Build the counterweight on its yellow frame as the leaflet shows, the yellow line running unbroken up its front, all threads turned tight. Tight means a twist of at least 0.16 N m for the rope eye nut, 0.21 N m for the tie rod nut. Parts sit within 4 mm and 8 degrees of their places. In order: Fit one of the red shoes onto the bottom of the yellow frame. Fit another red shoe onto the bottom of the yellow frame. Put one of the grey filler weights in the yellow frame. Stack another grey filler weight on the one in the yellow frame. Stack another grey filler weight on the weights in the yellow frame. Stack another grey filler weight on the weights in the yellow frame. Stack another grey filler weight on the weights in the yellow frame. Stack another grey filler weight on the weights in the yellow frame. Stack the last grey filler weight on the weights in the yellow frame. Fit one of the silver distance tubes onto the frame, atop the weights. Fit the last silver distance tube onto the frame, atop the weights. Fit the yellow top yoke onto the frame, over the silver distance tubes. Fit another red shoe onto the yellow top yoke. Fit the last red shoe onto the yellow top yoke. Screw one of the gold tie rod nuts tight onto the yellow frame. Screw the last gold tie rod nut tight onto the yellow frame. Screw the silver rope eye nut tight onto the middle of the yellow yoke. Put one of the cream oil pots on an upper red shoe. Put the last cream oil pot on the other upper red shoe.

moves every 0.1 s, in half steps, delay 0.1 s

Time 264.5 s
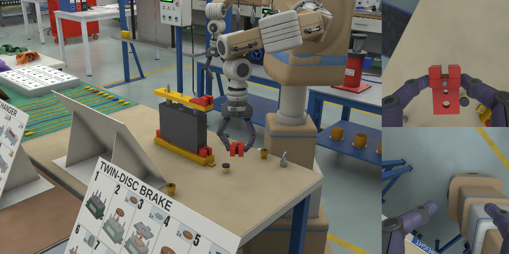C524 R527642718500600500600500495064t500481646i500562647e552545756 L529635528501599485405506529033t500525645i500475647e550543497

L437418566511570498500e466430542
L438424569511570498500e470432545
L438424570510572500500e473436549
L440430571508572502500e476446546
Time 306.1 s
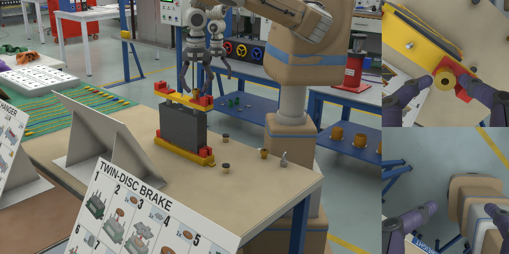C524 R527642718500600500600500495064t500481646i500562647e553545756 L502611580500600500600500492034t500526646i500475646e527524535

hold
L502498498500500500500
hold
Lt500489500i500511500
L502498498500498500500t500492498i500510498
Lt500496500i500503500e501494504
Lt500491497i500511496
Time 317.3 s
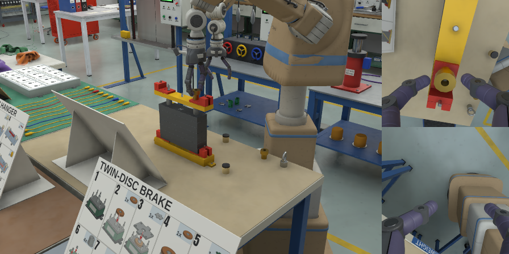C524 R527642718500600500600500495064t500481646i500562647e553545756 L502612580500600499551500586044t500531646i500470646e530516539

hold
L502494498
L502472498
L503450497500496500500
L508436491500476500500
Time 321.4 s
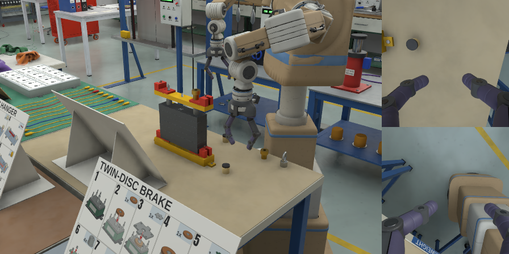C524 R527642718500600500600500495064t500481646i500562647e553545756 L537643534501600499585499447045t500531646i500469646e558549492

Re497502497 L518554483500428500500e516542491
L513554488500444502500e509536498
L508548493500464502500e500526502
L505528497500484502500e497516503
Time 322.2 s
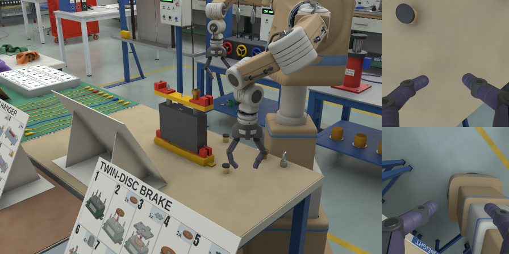C524 R527642718500600500600500495064t500481646i500562647e553545756 L541657531501600499600499495045t500531646i500469646e560558491

hold
hold
L502498502
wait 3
L502496500 B501498503
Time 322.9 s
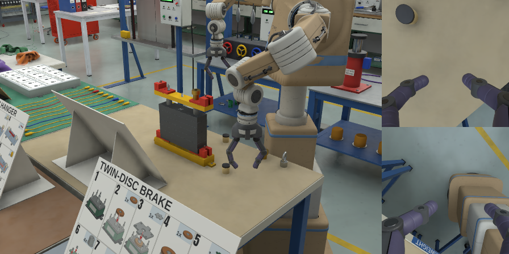C524 R527642718500600500600500495064t500481646i500562647e553545756 L540658531501600499600499495045t500531646i500469646e560558492

B503493510
B507486521
B512478532
B517471542
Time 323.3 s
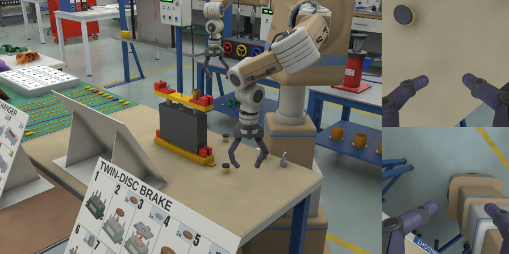C524 R521642719500600500600500500064t500481646i500562647e543545759 L543657532501600500600499499045t500531646i500469646e565558495

B521464553
B524459561
B527453568
L502498502 B529450574
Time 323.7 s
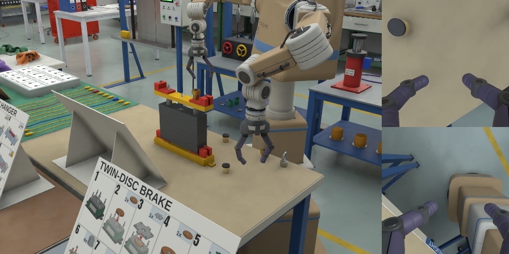C524 R499642721500600500599500515064t500481646i500562647e511545764 L550657541501600500599499515045t500531646i500469646e578558508

B532447579
B533447579
B533446581
B533446581
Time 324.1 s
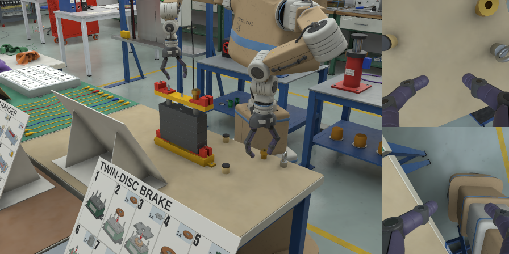C524 R466642718500600500593499538064t500481646i500562647e468545763 L557657555501600500593499537045t500531646i500469646e593558530

B532447579
B530449575
B527454567
B524459560
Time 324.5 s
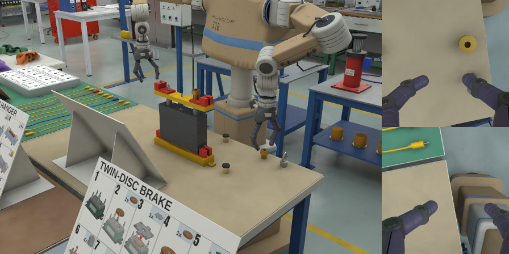C524 R436642708501600500582499558064t500481646i500562647e429545753 L562657569501600500582499557045t500531646i500469646e602558552

B520465552
B516472542
B512478532
B508486520
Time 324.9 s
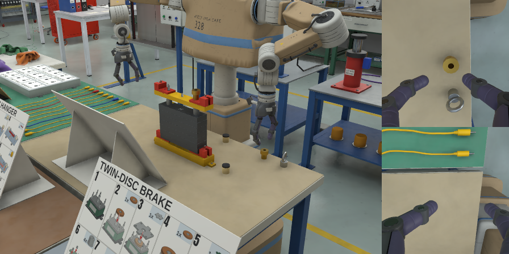C524 R419642698500600500573499569064t500481646i500562647e408545743 L563657579501600500573499568045t500531646i500469646e605558566

B504493510
hold
hold
hold
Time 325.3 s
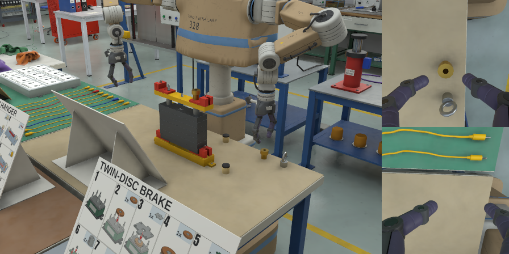C524 R416642696500600500571500571064t500481646i500562647e405545741 L563657581501600501571499570045t500531646i500469646e605558568

hold
hold
hold
hold
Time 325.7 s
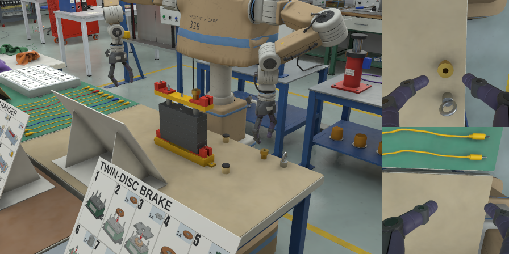C524 R416642696500600500571500571064t500481646i500562647e405545741 L563657580501600501571499570045t500531646i500469646e605558568

L506518499500498502500
L509538496e505522503
L509542496498498502500
L504538499
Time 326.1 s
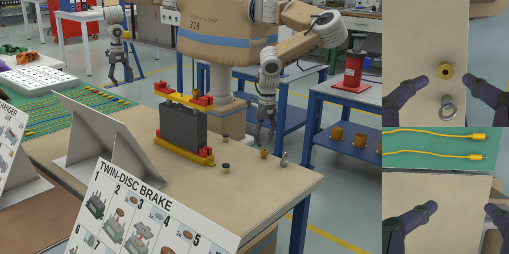C524 R416642696500600500571500571064t500481646i500562647e405545741 L564663580501600501570499571045t500531646i500469646e606561568

L502532502
L502524502
L502510502
hold
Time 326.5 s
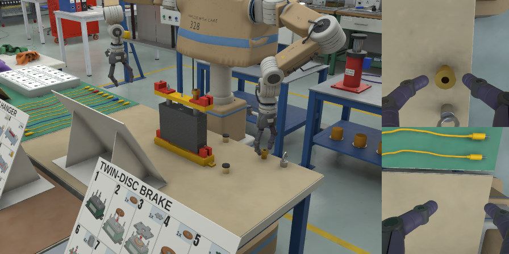C524 R416642696500600500571500571064t500481646i500562647e405545741 L564670579501600500570500571045t500531646i500469646e604564568

hold
hold
hold
L498498502
hold
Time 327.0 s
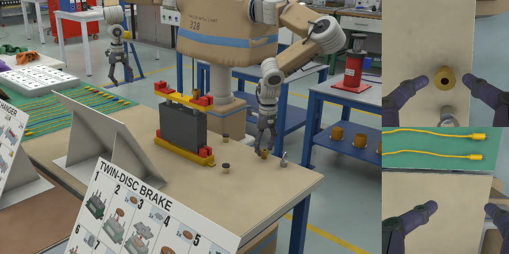C524 R416642696500600500571500571064t500481646i500562647e405545741 L564670580500600500570500571045t500531646i500469646e604564568

hold
hold
Lt500496500i500504500
hold
Lt500496500i500504500
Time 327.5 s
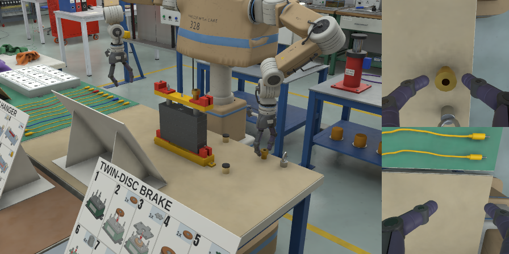C524 R416642696500600500571500571064t500481646i500562647e405545741 L564670580500600500570500571040t500528646i500472646e604564568

Lt500496500i500504500
Lt500496500i500504500
Lt500496500i500504500
Lt500496500i500504500
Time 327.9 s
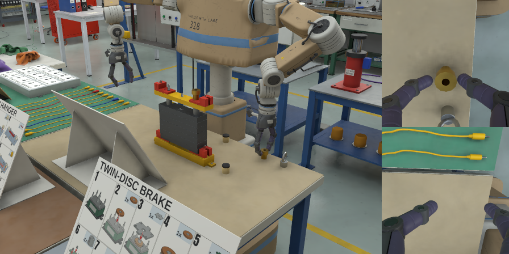C524 R416642696500600500571500571064t500481646i500562647e405545741 L564670580500600500570500571031t500524646i500476646e604564568

Lt500496500i500504500
Lt500501500i500504500
Lt500498499i500504499
Lt500491497i500513496
Lt500484495i500520492
Lt500484494i500522491
Lt500484494i500523491
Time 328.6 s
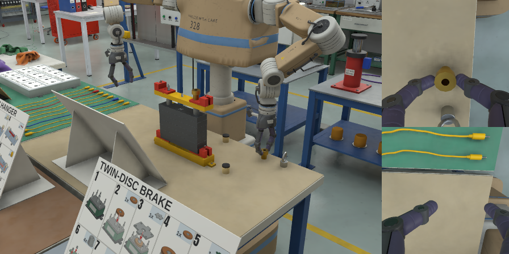C524 R416642696500600500571500571064t500481646i500562647e405545741 L564670580500600500570500571024t500520645i500480646e604564568

hold
hold
L500476502
L498452502
L489430506500504500500
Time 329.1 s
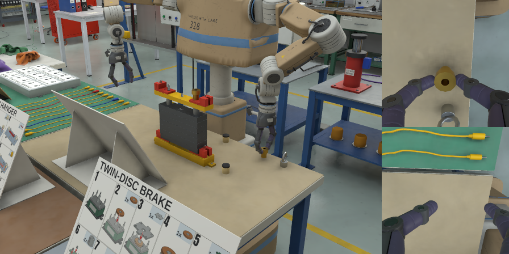C524 R416642696500600500571500571064t500481646i500562647e405545741 L564665580500600500570500571024t500520645i500480646e605562568

L475418513500508500500
L453414520500512500500
L433416526500518498500
Re501500496 L420418530500524498500e396448469
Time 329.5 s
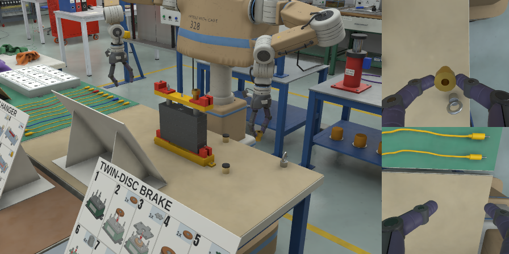C524 R416642696500600500571500571064t500481646i500562647e405545741 L554648583499600500576501565024t500520645i500480646e599556565

L414422530500528498500e384430477
L411426532500530498500e381420491
L407428533500532500500e387424504
L409430532500532500500e398434517
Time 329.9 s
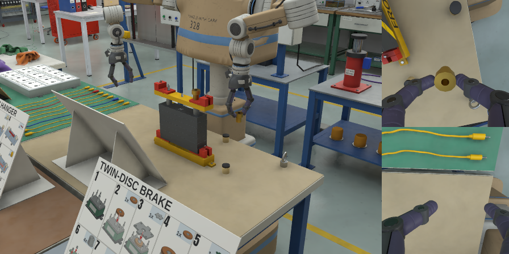C524 R416642696500600500571499571064t500481646i500562647e405545741 L536633589500600499588500547024t500520645i500480646e575541563

L408430529500532500500e407442523
L408436529502532500500e415436535
L404438528502532500500e420440540
L404438526500530500500e426454541
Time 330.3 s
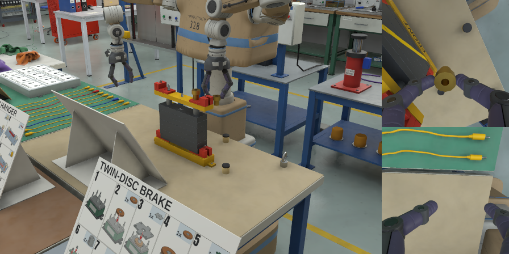C524 R416642696500600500571500571064t500481646i500562647e405545741 L515619595501600500597500525024t500520645i500480646e556527570

L404438526500530502500e429462546
L402440526500528502500e429466552
L403442524500522502500e431470557
L409448523502516500500e434474559
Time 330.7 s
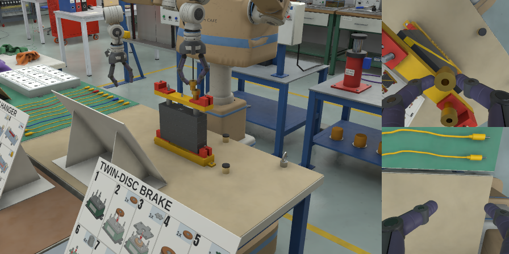C524 R415642696500600500571500571064t500481646i500562647e405545741 L494607601501600499600499506024t500520645i500480646e541519581

L416456521502510502500e441470567
L427468517500506502500e450478563
L446482511
L472498506
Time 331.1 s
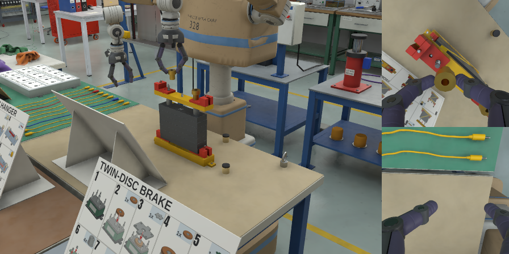C524 R415642697500600500571500571064t500481646i500562647e405545741 L478600604501600500600499500024t500520645i500480646e530515593

L491510502
L502510500
hold
hold
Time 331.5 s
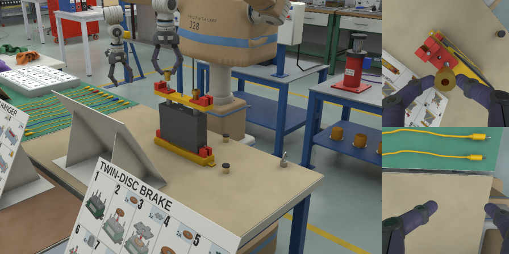C524 R416642696500600500571500571064t500481646i500562647e405545741 L476602605500600500600500500024t500520645i500480646e529516594

hold
hold
hold
L507498497
hold
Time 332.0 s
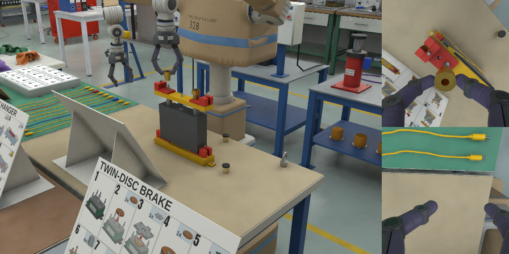C524 R415642696500600500571500571064t500481646i500562647e405545741 L477602604500600500600500500024t500520645i500480646e529516594

hold
hold
L506504501
L508512502500500502500
L506518501
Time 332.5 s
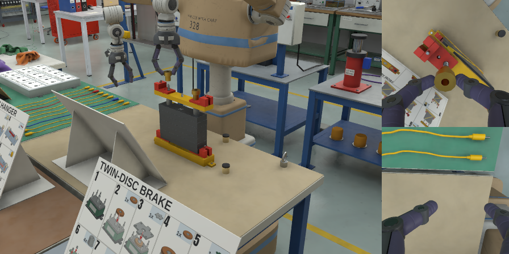C524 R415642696500600500571500571064t500481646i500562647e405545741 L477603604500600500600500500024t500520645i500480646e529517593

L506518499
L504516499
L504516501
L504518501
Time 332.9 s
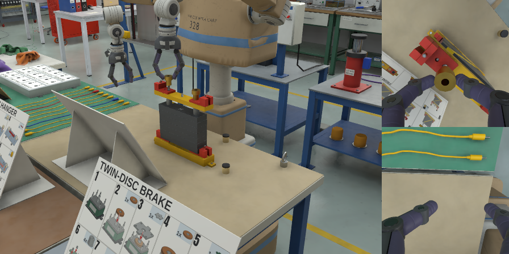C524 R415642696500600500571500571064t500481646i500562647e405545741 L477608604500600500600500500024t500520645i500480646e528520591

L504516501
L504508501500502500500
L504500501500508500500
L504500499500532500500
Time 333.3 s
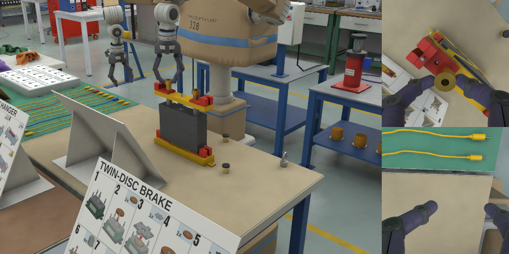C524 R415642696500600500571500571064t500481646i500562647e405545741 L477610604500600500600500499024t500520645i500480646e528521591

L504500499500560500500
L504500499500588500500e499484514
L504500501500606500500
L504500501500614500500
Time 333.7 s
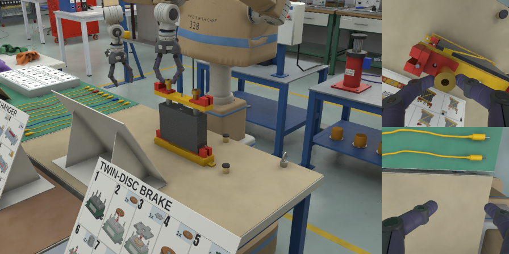C524 R415642696500600500571500571064t500481646i500562647e405545741 L477610604500600500588500452024t500520645i500480646e528518593

L504500499500616500500e498482518
L504500499500618500500
L504500501500616500500
L504500501500616500500
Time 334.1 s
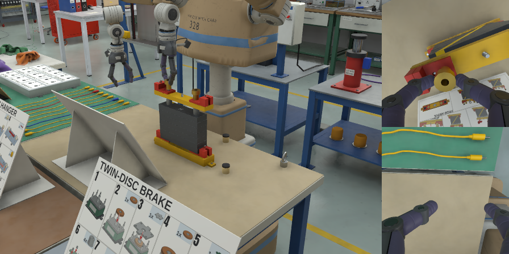C524 R415642696500600500571500571064t500481646i500562647e405545741 L477610604500600500524501403024t500520645i500480646e528514597

L504500501500618500500e496496509
L504500501500618500500e495502503
L504500501500616500500e496504501
L504500501500616502500
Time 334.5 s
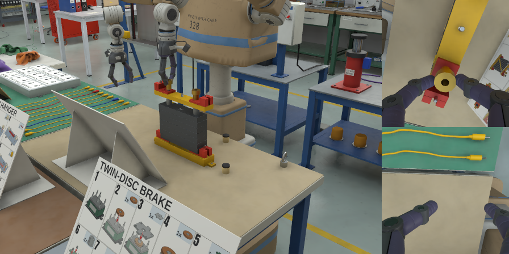C524 R415642696500600500571500571064t500481646i500562647e405545741 L477611604500600501443501418024t500520645i500480646e528513598

L504500501500616502500e495504503
L504500501500616500500e494510499
L504500501500614500500
L504500501500616500500e495502503
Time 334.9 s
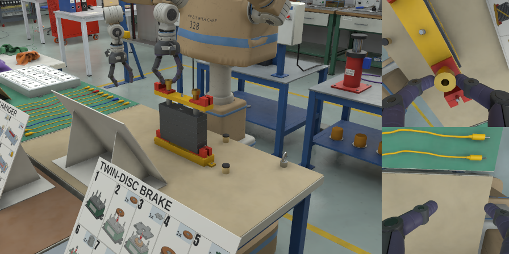C524 R415642696500600500571500571064t500481646i500562647e405545741 L477611604501600501401501488024t500520645i500480646e528513598

L504500501500616500500e494506499
L504500499500614500500e496506499
L504500501500618502500e498504502
L504500501500616502500e498502502
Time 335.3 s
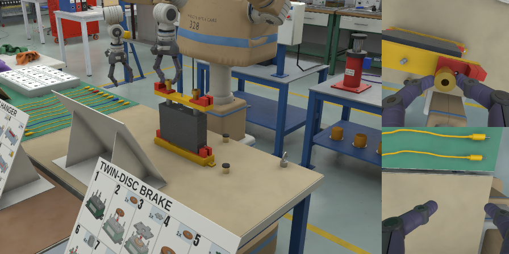C524 R415642696500600500571500571064t500481646i500562647e405545741 L477611604501600500424501565024t500520645i500480646e528513598

L504500499500616500500e495502503
L504500499500614500500e496504501
L504500501500616500500
L504500499500614500500
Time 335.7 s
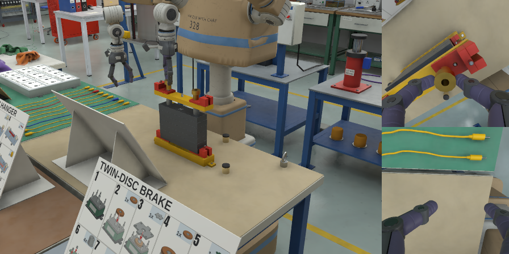C524 R415642696500600500571500571064t500481646i500562647e405545741 L477611605500600500499500600024t500520645i500480646e528512599

L504500499500608500500
L504500501500568502500
L504498499500526502500
hold
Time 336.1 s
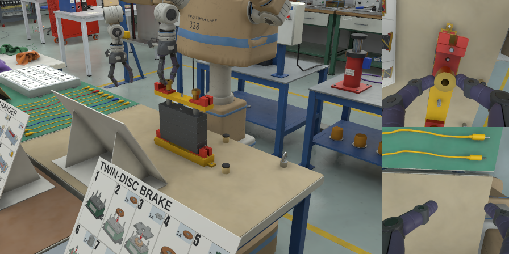C524 R415642696500600500571500571064t500481646i500562647e405545741 L477611605500600499557501582024t500520645i500480646e528510602

hold
L504498501500500500500t500488496i500518493
L504498499502502498500t500496499i500506498
Lt500501500i500499500
L504498499500498500500t500503500i500497500
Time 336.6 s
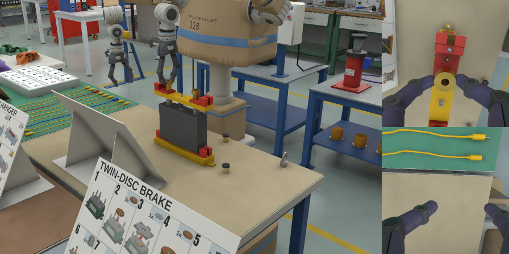C524 R415642696500600500571500571064t500481646i500562647e405545741 L477611604500600500558500581026t500521646i500479646e528510602

L504498501500472502500
L502498500500442502500
L502498500500414500500
L502498500500392500500t500501500i500499500
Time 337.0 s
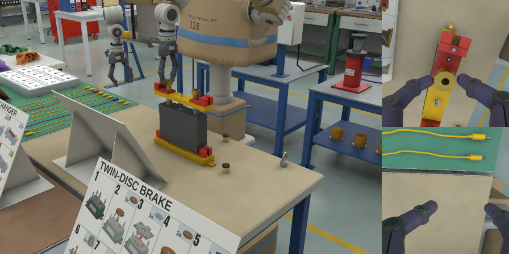C524 R416642696500600500571500571064t500481646i500562647e405545741 L477611604500600500533500594031t500524646i500477646e528512599

L504498501500386500500
L504498501500384500500t500501500
L504498501500384500500i500499500
L504498501500382500500
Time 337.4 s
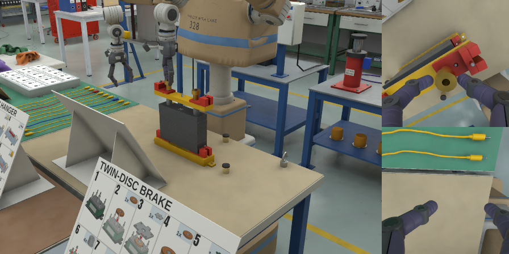C524 R415642696500600500571500571064t500481646i500562647e405545741 L477611604500600500453500588032t500525646i500476646e528516595

L504498501500384500500
L504498501500384500500t500501500
L504498501500384500500
L504498501500382500500
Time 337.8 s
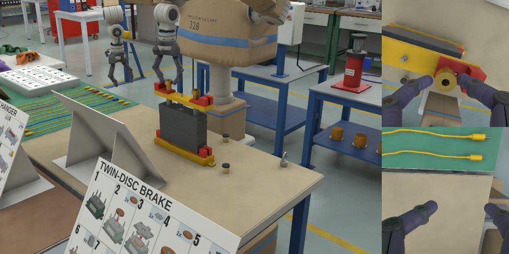C524 R415642696500600500571500571064t500481646i500562647e405545741 L477611604500600500403500522033t500525646i500475646e528521591

L504498501500382500500
L504498499500384500500e494510499
L504498499500384500500e495502503
L504496501500386500500e494498507
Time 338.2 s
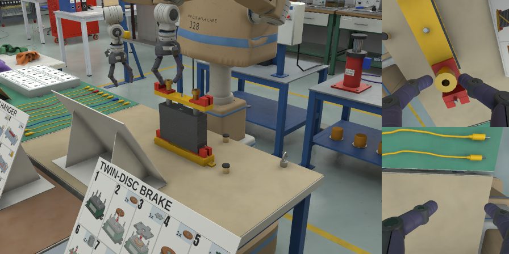C524 R415642696500600500571500571064t500481646i500562647e405545741 L477611604500600500419500441034t500526646i500475646e528523590

L504498501500382500500e495502505
L502498500500382500500e495500505
L504498501500382500500
L504498501500382500500e495502503
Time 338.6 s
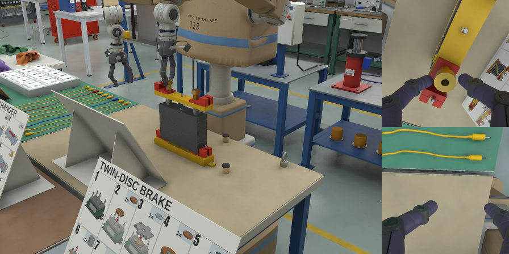C524 R415642696500600500571500571064t500481646i500562647e405545741 L477611604500600500491500400034t500526646i500475646e527524590

L504498501502382500500e497500503
L504496501500382500500e497500503
L504498499500384500500e498502502
L504498501500382500500e498502502
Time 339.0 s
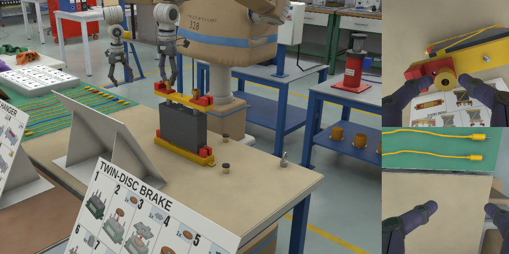C524 R415642696500600500571500571064t500481646i500562647e405545741 L477611604500600500569500428034t500526646i500475646e527523590

L504498501500382502500e500498502
L504498501500382502500
L504498499500386500500e498506500
L504498499502392500500e498504500
